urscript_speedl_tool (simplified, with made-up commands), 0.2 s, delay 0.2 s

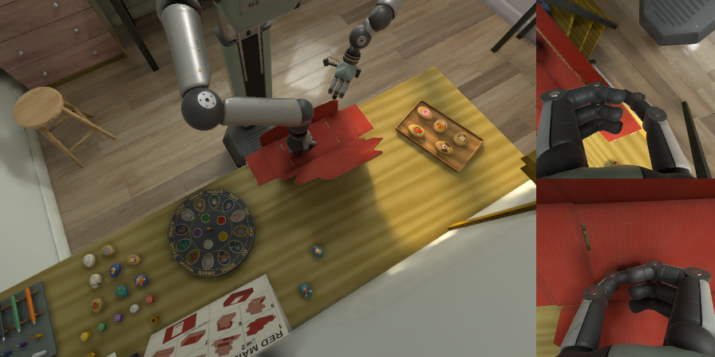R 85 961 460, 6 100 3, 87 -7 49, 0, tips 0 2 141, 23 11 108, 0 12 108, -23 11 108. L 246 927 698, -23 90 -37, 35 43 83, 0, tips 0 0 145, 23 -11 109, 0 -11 108, -23 -11 109. Base. Camera 976, -3 94 34, 100 4 0

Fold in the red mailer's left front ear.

right: speedl(in_tool([-0.001, -0.002, 0.001, 0.00, 0.00, 0.00]), a=5)
right: rq_move(206)
right: set_thumb([0.000, 0.000, 0.000])
right: set_index([0.000, 0.000, 0.000])
right: set_middle([0.000, 0.000, 0.000])
right: set_ring([0.000, 0.000, 0.000])
left: speedl(in_tool([-0.055, -0.121, 0.015, -0.04, 0.07, 0.24]), a=5)
left: rq_move(255)
left: set_thumb([0.000, 0.000, 0.000])
left: set_index([0.000, 0.000, 0.000])
left: set_middle([0.000, 0.000, 0.000])
left: set_ring([0.000, 0.000, 0.000])
set_base([0.000, 0.000, 0.00])
